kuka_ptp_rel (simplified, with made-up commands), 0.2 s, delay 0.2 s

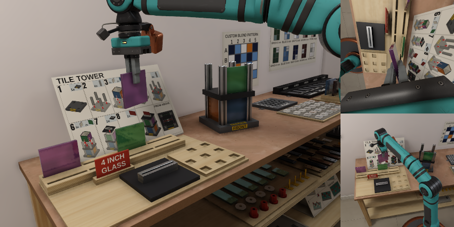R joints -41 10 73 -1 97 102, 581 445 256, 0 -1 -100, 88 48 0, 8. Base. Camera -189 708 371, 87 -42 -27, -45 -89 -5

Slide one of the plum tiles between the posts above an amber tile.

PTP_REL {A1 4.26, A2 -1.61, A3 0.07, A4 -0.38, A5 0.94, A6 -11.54}
GRIP(0.0)
